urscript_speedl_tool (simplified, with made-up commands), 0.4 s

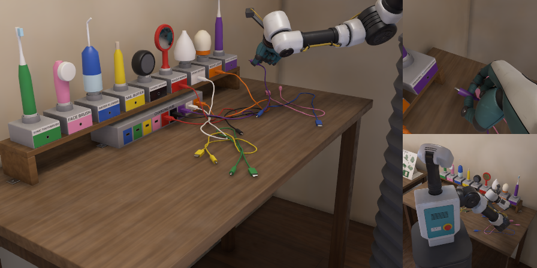R 180 416 1638, -44 86 27, 52 0 85, 0, tips 18 36 106, 19 55 108, 7 45 62, -10 43 56, -22 42 50. Base. Camera 533, 0 38 93, 100 1 0

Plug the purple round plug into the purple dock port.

speedl(in_tool([0.040, 0.029, 0.091, -0.13, -0.02, 0.22]), a=5)
rq_move(255)
set_thumb([-0.004, -0.016, 0.014])
set_index([-0.004, 0.016, 0.017])
set_middle([0.000, 0.000, 0.000])
set_ring([0.000, 0.000, 0.000])
set_little([0.000, 0.000, 0.000])
set_base([0.000, 0.000, 0.000])
